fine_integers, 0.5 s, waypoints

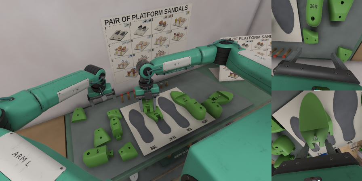R 512 35 108, -19 6 -98, -30 -95 0, 54. L 657 227 115, 18 -2 -98, 14 99 0, 105. Base. Camera 84 257 614, 73 -28 -62, -42 -90 -8
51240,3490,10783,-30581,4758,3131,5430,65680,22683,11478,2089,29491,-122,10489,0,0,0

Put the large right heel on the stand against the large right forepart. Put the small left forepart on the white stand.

48907,9589,8490,-31248,-183,3007,4516,71157,35487,11480,2232,28878,-223,10489,-4,2,-1
